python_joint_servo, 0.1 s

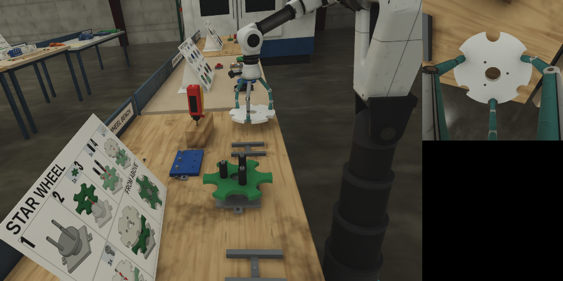R joints 95 94 -119 112 -100 68 -62, 322 -450 59, 0 0 -100, -14 -99 0, 144, tips 0 -77 199, 68 40 200, -68 40 200. Torso joints 477. Base. Camera 265 684 515, 19 -87 -45, -98 -16 -9
arm.servo_j([1.654, 1.638, -2.069, 1.955, -1.751, 1.185, -1.079])
arm.gripper.move(0.144)
arm.move_thumb(0.000, -0.077, 0.199)
arm.move_index(0.068, 0.040, 0.200)
arm.move_middle(-0.068, 0.040, 0.200)
torso.move(0.477)
base.move(0.000, 0.000, 0.000)

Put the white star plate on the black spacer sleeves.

arm.servo_j([1.696, 1.612, -1.979, 2.087, -1.728, 1.325, -0.860])
arm.gripper.move(0.129)
arm.move_thumb(0.000, -0.046, 0.201)
arm.move_index(0.027, 0.014, 0.201)
arm.move_middle(-0.027, 0.016, 0.201)
